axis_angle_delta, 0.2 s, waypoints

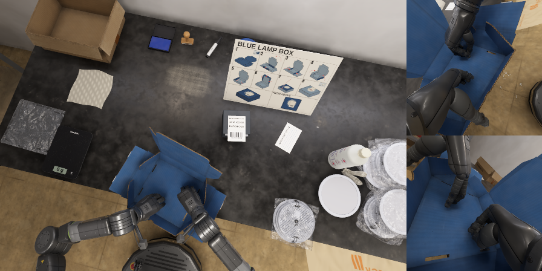R 573 -53 16, 17 17 -97, 65 72 24, 0, tips 10 42 120, 21 46 124, 3 51 125, -13 50 122, -28 53 110. L 481 65 35, -18 15 -97, -74 64 23, 96, tips 15 12 123, 21 -106 124, 4 -106 126, -13 -106 121, -27 -101 104. Base. Camera 601 -127 1113, 22 5 -97, 22 -98 0

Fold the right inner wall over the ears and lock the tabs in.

right position: -0.3 0.0 -0.9; rotation: -0.23 0.97 0.05 1.1; gripper: 0.0; thumb: 0.6 2.4 -1.1; index: -0.1 -1.1 -0.6; middle: 0.1 -0.9 -0.4; ring: 0.0 0.0 0.0; little: 0.0 0.1 0.0
left position: 1.0 -0.3 -1.3; rotation: -0.38 -0.90 0.21 0.2; thumb: 0.0 0.0 0.1; index: 0.0 0.0 0.1; middle: 0.0 0.0 0.0; ring: 0.0 0.0 0.0; little: -0.2 -0.3 -0.2
